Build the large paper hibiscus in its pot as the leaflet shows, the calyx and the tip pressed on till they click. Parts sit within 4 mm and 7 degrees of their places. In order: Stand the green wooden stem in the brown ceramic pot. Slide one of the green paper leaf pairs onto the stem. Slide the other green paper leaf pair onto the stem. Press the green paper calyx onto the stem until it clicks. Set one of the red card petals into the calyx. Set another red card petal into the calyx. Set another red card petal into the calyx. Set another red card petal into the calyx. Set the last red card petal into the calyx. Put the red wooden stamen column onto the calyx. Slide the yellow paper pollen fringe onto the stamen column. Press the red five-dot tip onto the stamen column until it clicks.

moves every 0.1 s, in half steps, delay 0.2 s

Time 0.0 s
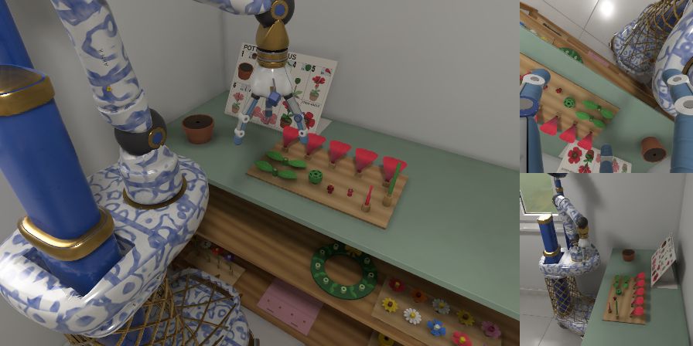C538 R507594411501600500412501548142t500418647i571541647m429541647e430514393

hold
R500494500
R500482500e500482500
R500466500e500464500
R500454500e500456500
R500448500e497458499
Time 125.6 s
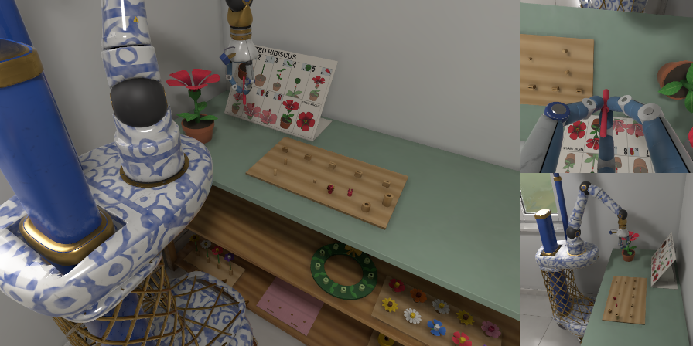C538 R484602492503600498445503584006t500487646i509505646m491505647e431499442

R417462563501490502500
R417466563498490501500
R416484565500490500500
R416506565501490502500e463524533
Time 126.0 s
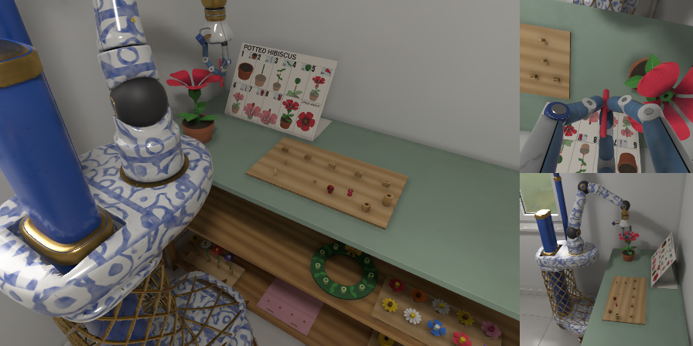C538 R467594505503600498439503579006t500487646i509505646m491505647e426500442

R425526558501490502500
R437540549501492502500
R459540532501494502500
R477534519
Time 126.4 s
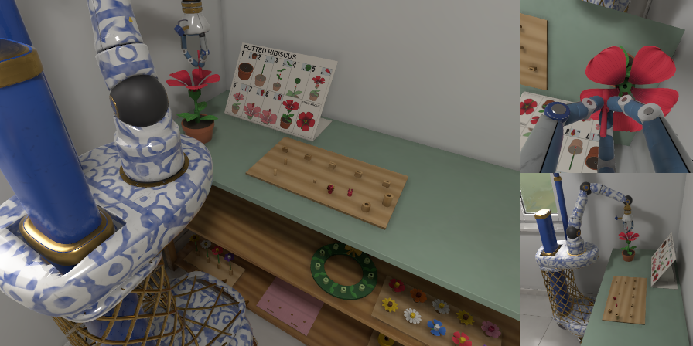C538 R449594518503600497433504574006t500487646i509505646m491505647e418505449

R490518508
hold
hold
R502514499
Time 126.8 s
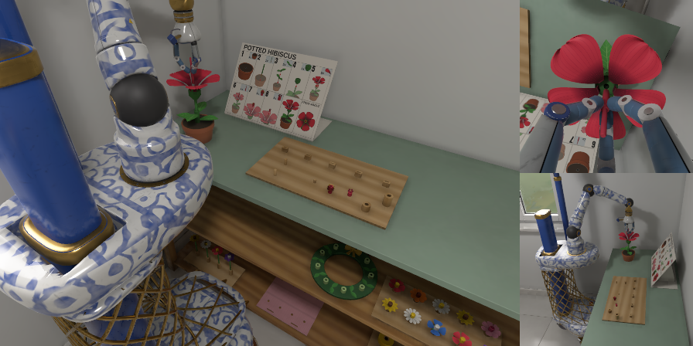C538 R442601523503600497431504572006t500487646i509505646m491505647e415509454

R502528499502498499500
R502526499
R502518499
R502514499
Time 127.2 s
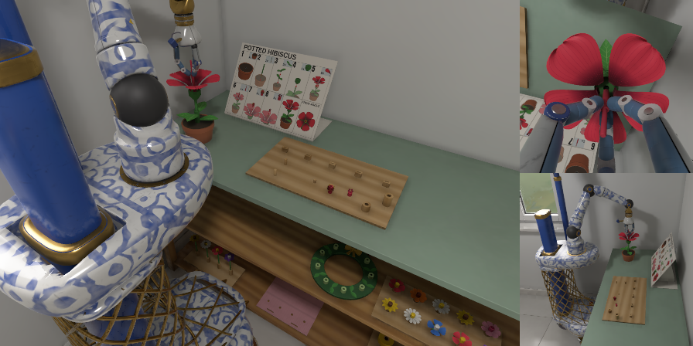C538 R443605523503600498431503572006t500487646i509505646m491505647e415510454

R499514498
R499518496
R499520496e491508505
R499512498
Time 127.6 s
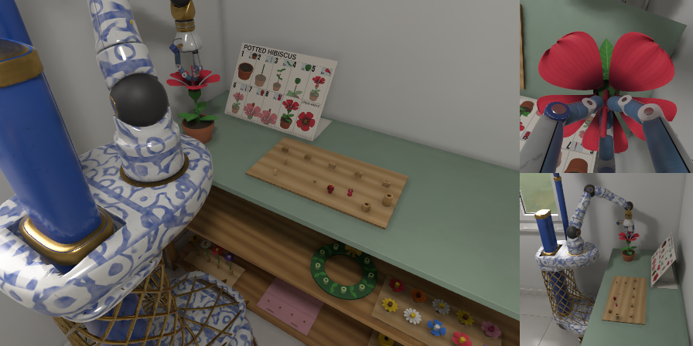C538 R443609523503600498431503572006t500487646i509505646m491505647e415511456

R498504501
hold
hold
Rt500502499i499499499m502499499
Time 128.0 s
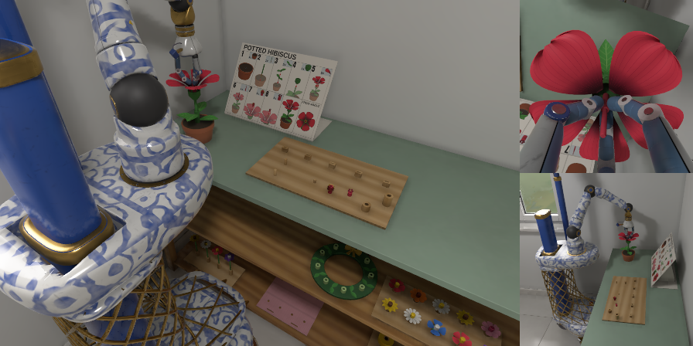C538 R442611523503600498431503572006t500487646i509505646m491505647e413512456

Rt500499500i499500500m501500500
Ri501501500m499501500
Rt500498500i501501500m498501500
Rt500498500i502501500m498501500
Rt500497500i503501500m497501500
Rt500497500i505503500m495503500
hold
Rm497502500
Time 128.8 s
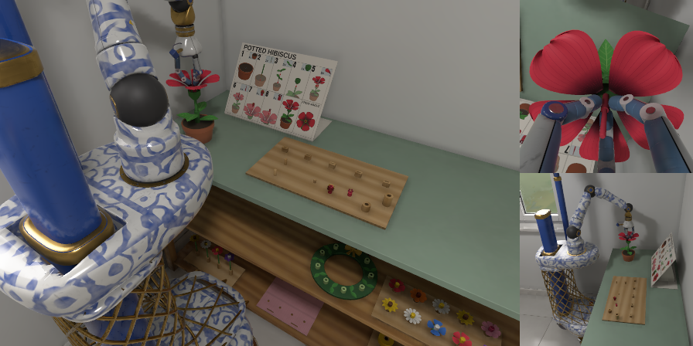C538 R442611523503600498431503572012t500484646i511506646m488507647e414512456

Ri502501500
R500494500
R500484500
R500474500
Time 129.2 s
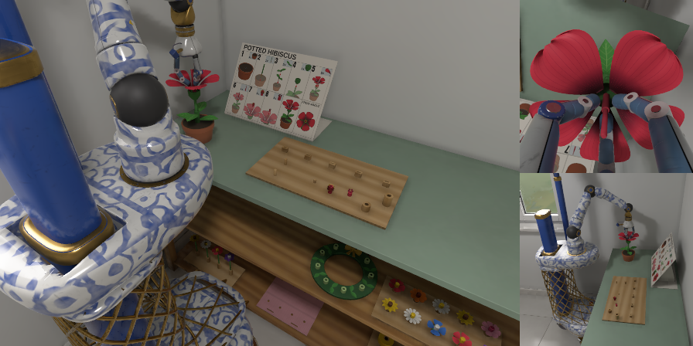C538 R442611523503600498431503572020t500482646i515509646m484509647e414512456

R500462500
R502452499
R502444499
R500448500
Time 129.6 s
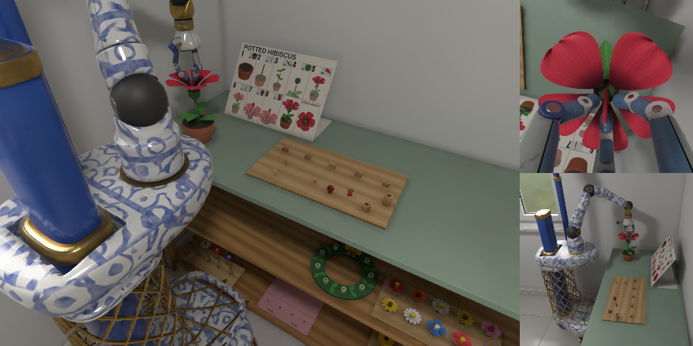C538 R442604523503600499430503572020t500482646i515509646m484509647e415509453

R500460500
R500476500
R500490500e495500498
Re494502500
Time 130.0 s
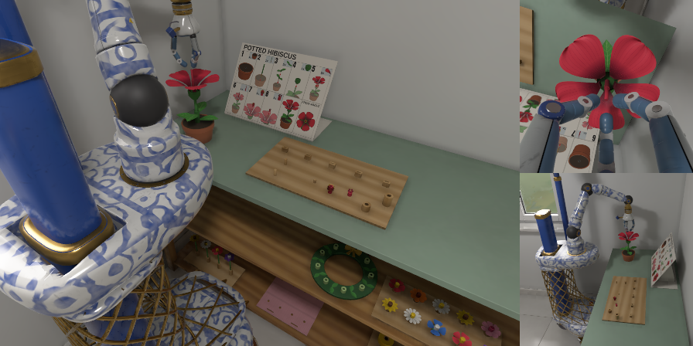C538 R443594523503600499431503572020t500482646i516509646m484509647e416506450

hold
hold
hold
R517498487500508500500t500497500i503502500m497501500
R535498474500518500500t500494500i505503500m495503500
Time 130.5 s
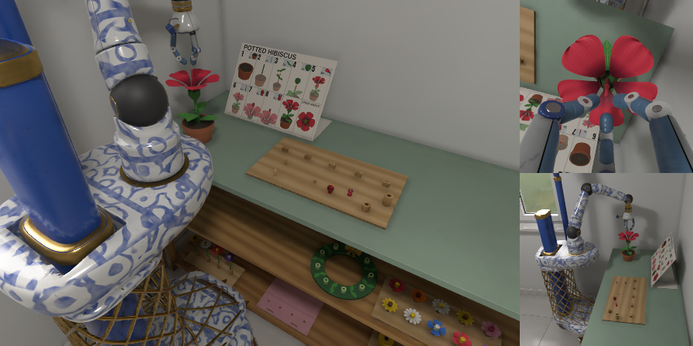C538 R442594523503600498431503572020t500482646i516509646m484509647e416507450

R554508461503524501500
R567520450502532499500e516488486
R577526442500538500500e515490490
R581530438500538500500e519492495
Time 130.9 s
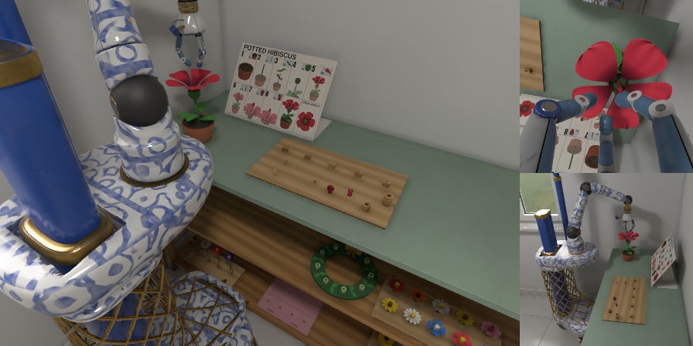C538 R450594518502600499439502579029t500477646i519511646m480511647e418504448

R584534439500538500500
R582540440500540500500
R580544440499538498500
R578546441501538497500e522510524
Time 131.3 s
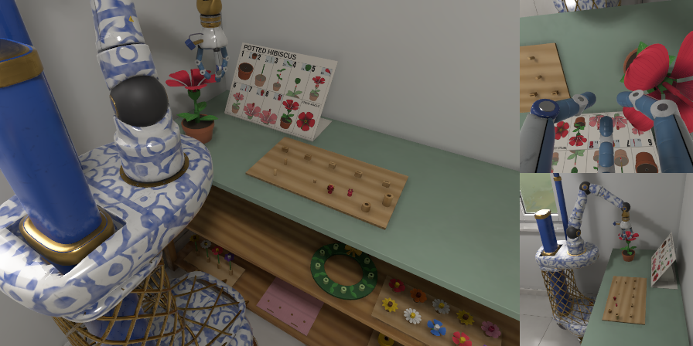C538 R470602503501600499469501595032t500476646i520512646m479512647e425503447

R578546441501538497500e526514531
R580546440500538500500e536516534
R578546441500536500500e543520535
R580546440499538498500e550524537
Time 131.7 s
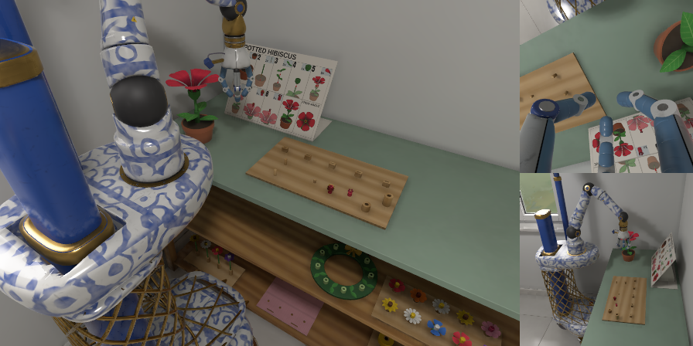C538 R488613490501600499498501600032t500476646i520512646m479512647e432505454

R578544441501538497500e556526537
R580546440502538499500e564530534
R581546442500538500500e569534532
R581546442499538498500e574538528
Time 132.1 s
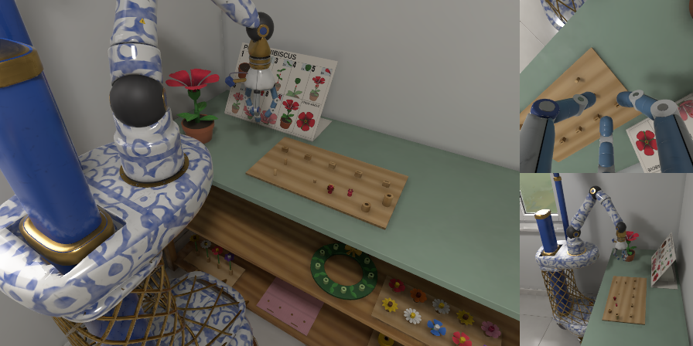C538 R503622478501600499523500597032t500476646i520512646m479512647e441510460

R580546440501538497500e577540523
R578546441502536499500e580544515
R579544443502536499500e582548508
R581544442499538498500
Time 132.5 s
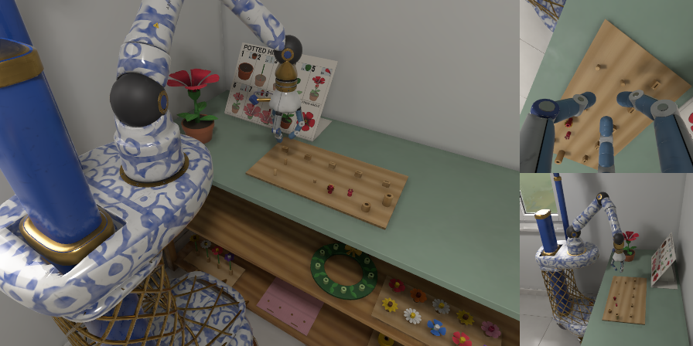C538 R524634463500600500553500585032t500476646i520512646m479512647e463521467

R580546440499538498500
R579546443501536497500
R572540448501534497500e572554488
R562534456501530497500e559548487
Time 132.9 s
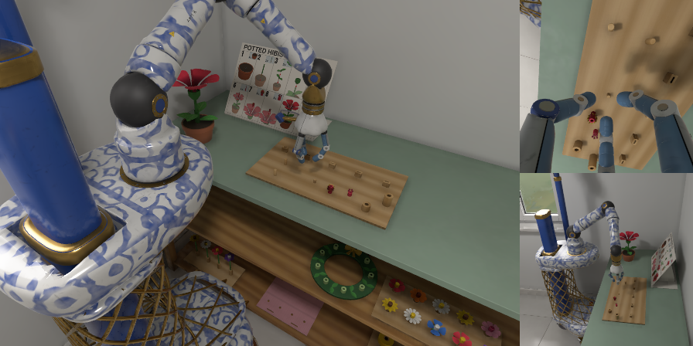C538 R541645450500600499575501566032t500476646i520512646m479512647e482533466

R548526467501522497500e544536486
R532518477502514499500
R515508490500508500500
hold
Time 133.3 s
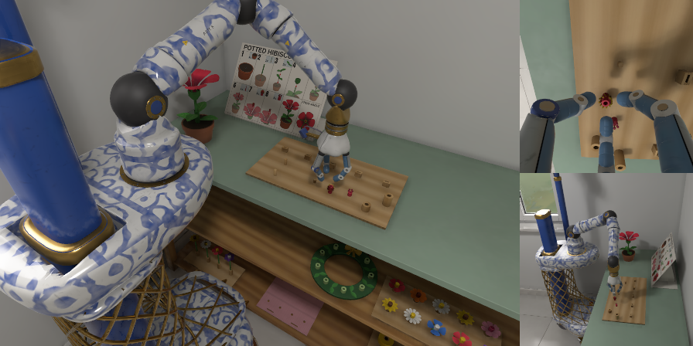C538 R554652441500600500587500549032t500476646i520512646m479512647e492542463

R500498500
hold
R500502500
R500516500501498497500
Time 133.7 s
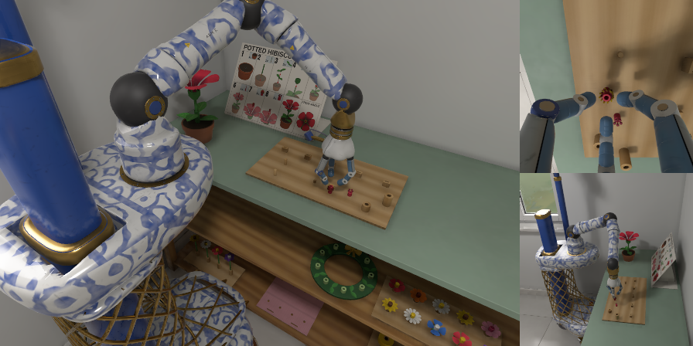C538 R555652440500600500588500547032t500476646i520512646m479512647e493543463

R500532500
R500536500
R500534500
R500520500
